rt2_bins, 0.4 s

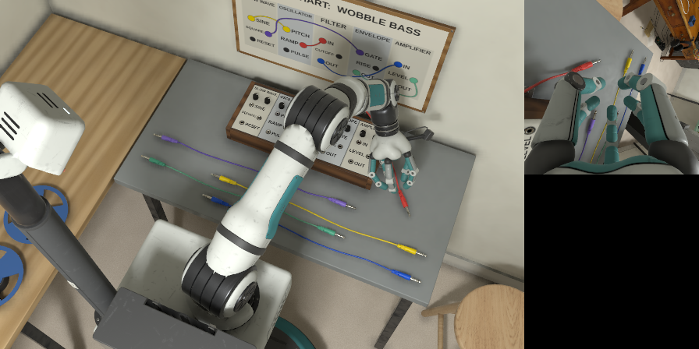R 567 -236 924, -41 -41 -82, -85 49 17, 42, tips 0 -29 147, 27 -9 147, 17 23 147, -16 23 147, -27 -9 147. Base. Camera -238 -257 2347, 43 22 -88, 41 -91 -3

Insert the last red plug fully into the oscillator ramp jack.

0 127 127 120 144 154 170 187 128 128 128 128 128 128 128 128 128 128 128 128 128 128 128 128 128 128
